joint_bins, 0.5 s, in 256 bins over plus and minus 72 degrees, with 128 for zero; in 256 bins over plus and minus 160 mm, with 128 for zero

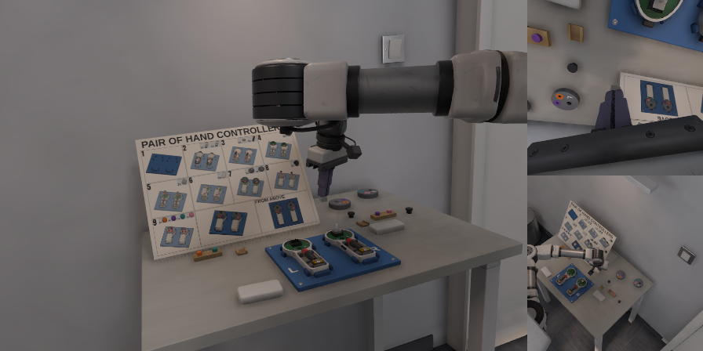R joints -63 94 96 108 100 79 107, 756 95 91, 19 9 -98, -44 90 0, 3. Torso joints 600. Base. Camera -54 492 361, 93 -28 -23, -31 -95 -9

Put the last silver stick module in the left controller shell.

91 130 129 148 129 125 138 0 126 128 128 128
